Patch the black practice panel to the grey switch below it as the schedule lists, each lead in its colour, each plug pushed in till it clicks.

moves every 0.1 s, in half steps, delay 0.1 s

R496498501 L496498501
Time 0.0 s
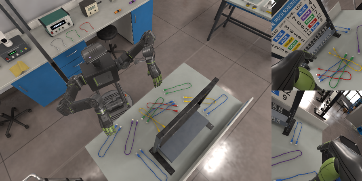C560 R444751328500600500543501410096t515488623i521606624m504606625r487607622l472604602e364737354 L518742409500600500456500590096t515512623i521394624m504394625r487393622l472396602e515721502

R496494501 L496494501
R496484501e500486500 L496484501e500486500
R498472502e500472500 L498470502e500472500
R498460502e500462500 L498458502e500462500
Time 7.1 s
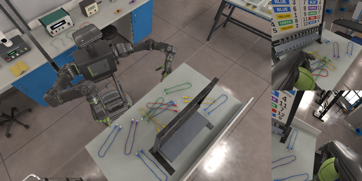C560 R444713328500600500543501410072t515488623i516605624m506544575r490540566l479539560e364699354 L534759432438577482472500596072t515512623i516395624m506456575r490460567l479461560e517758517

hold
hold
L498498502
R501504504503500496500
R516518515511498492500
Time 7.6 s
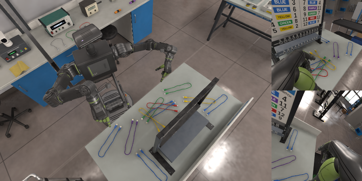C560 R444714328500600501543501410072t515488623i516605624m506544575r490540566l479539560e364700354 L534759432439577482472500596072t515512623i516395624m506456575r490460567l479461560e517758517

R534536529523494483500e503516494
R552550546536494475500e503522492
R563558564551498467500e501530490
R570560583567500462500e500540488
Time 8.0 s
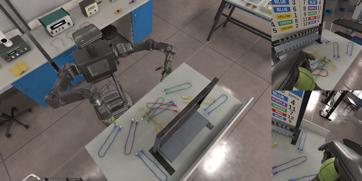C560 R454722336514597521547513413072t515488623i516605624m506544575r490540566l479539560e364705352 L534759432438577482472500596072t515512623i516395624m506456575r490460567l479461560e517758517

R571552594579506461500e500546488
R566538597591514463500e500550488
R561522592598522466500e502554488
R553508577603528471500e498558490
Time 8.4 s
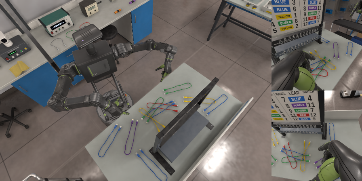C560 R470732357540561568550548428072t515488623i516605624m506544575r490540566l479539560e365715349 L534759432438577482472500596072t515512623i516395624m506456575r490460567l479461560e517758517

R544498555605530477500e499554492
R535492534597530484500e495544495
R528492514586530491500e494538497
R520496503573526497500e498534498
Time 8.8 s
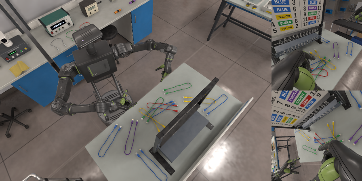C560 R481729368562497578547581466072t515488623i516605624m506544575r490540566l479539560e364724348 L534759432438577482472500596072t515512623i516395624m506456575r490460567l479461560e517758517

R512500498555520500500e502526498
R507498495535512499500e498520500
R501500496516506498500
hold
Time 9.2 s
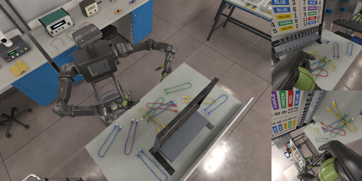C560 R485728367571471564545589491072t515488623i516605624m506544575r490540566l479539560e363729348 L534759432439577482472500596072t515512623i516395624m506456575r490460567l479461560e517758517

hold
hold
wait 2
R493496503
hold
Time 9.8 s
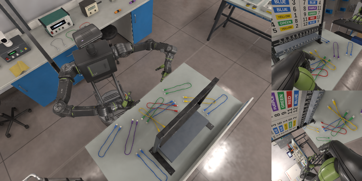C560 R485728367571470563545589491072t515488623i516605624m506544575r490540566l479539560e363729348 L534759432438577482472500596072t515512623i516395624m506456575r490460567l479461560e517758517

hold
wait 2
R498496500502500500500
R498494498506502501500
R500492498514506502500
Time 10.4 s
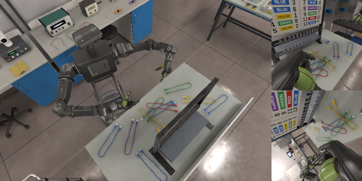C560 R485727367572470563545589492072t515488623i516605624m506544575r490540566l479539560e363729348 L534759432438577482472500596072t515512623i516395624m506456575r490460567l479461560e517758517

R501488494519510505500
R501486492525512506500
R504484488534516505500
R504482484542518506500
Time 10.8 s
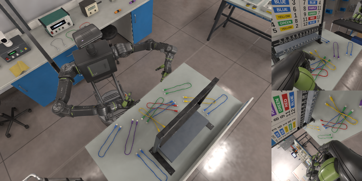C560 R486725365577463551542591504072t515488623i516605624m506544575r490540566l479539560e362728348 L534759432439577482472500596072t515512623i516395624m506456575r490460567l479461560e517758517

R503482482547518507500
R503482480553520508500e498502500
R503482478559522509500e498504500
R502484474563522510500
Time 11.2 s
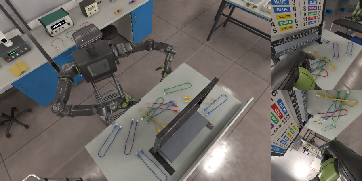C560 R488721360585453523539587531072t515488623i516605624m506544575r490540566l479539560e361728348 L534759432438577482472500596072t515512623i516395624m506456575r490460567l479461560e517758517

R500486472570522509500
R498488471576522507500
R496492471580522508500e496504499
R492498471584522507500
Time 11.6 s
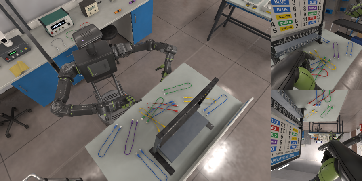C560 R489719352589458484542563566072t515488623i516605624m506544575r490540566l479539560e360727348 L534759432438577482472500596072t515512623i516395624m506456575r490460567l479461560e517758517

R490500470586522505500
R490502472589520503500
R489506476591520502500
R487508478591520500500
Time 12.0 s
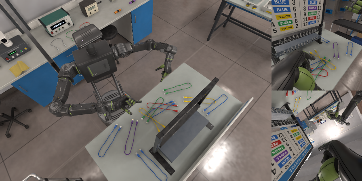C560 R487721344585484450552513584072t515488623i516605624m506544575r490540566l479539560e358726348 L534759432439577482472500596072t515512623i516395624m506456575r490460567l479461560e517758517

R487508478590518495500e494500499 Le500502500
R485510481590518493500
R484510483590518491500e492498501
R484512485586518491500e496498499 Le502496500
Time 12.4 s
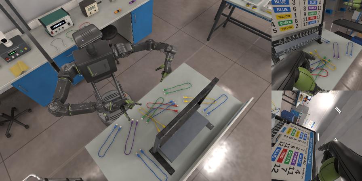C560 R485724339577521440563459566072t515488623i516605624m506544575r490540566l479539560e356726348 L534759432438577482472500596072t515512623i516395624m506456575r490460567l479461560e517759517

R484512487583518488500e498500500
R484506487577518487500e498498500 L498494502500500500500
R484514487573518487500e496496501
R485510490567518486500e496496499
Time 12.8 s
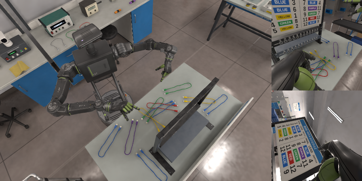C560 R482728336573548451564426521072t515488623i516605624m506544575r490540566l479539560e355725348 L534759432438577482472500596072t515512623i516395624m506456575r490460567l479461560e517758517

R485506492561516485500e500498500
R485500494553516486500e500496500
R485512492548514487500e500502500
R487502492542512488500e498496500 Le502502498
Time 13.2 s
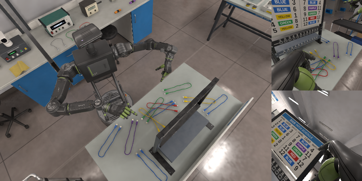C560 R479731335573559466555419479072t515488623i516605624m506544575r490540566l479539560e354725348 L534759432438577482472500596072t515512623i516395624m506456575r490460567l479461560e517757518

R489502494534512489500e500498500
R490506497528510492500e502500500
R492498499521508493500e502496500
R492502497515506496500e502498500
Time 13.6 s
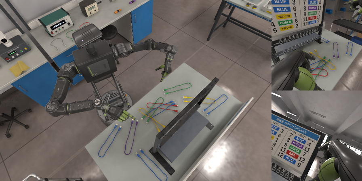C560 R478732334576561476547424455072t515488623i516605624m506544575r490540566l479539560e353725348 L534759432438577482472500596072t515512623i516395624m506456575r490460567l479461560e517758517

Re500496500
hold
hold
hold
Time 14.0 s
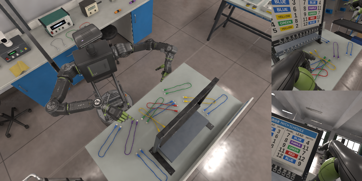C560 R477733333576561477545425451072t515488623i516605624m506544575r490540566l479539560e353724348 L534759432438577482472500596072t515512623i516395624m506456575r490460567l479461560e517758517

R496498501500500498500
R494498499502502498500
R491500495504504499500
R487500490508504499500e498518500
R482504485510506500500e494528499
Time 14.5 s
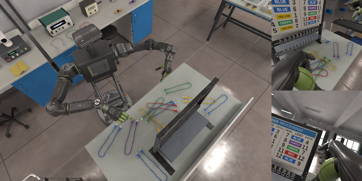C560 R476733332576561477543426448072t515488623i516605624m506544575r490540566l479539560e352726348 L534759432438577482472500596072t515512623i516395624m506456575r490460567l479461560e517758517

R475506480514510498500e490528500
R469508479516512498500e484534502
R465514477518514501500e486540502
R458518471522514501500e479544505
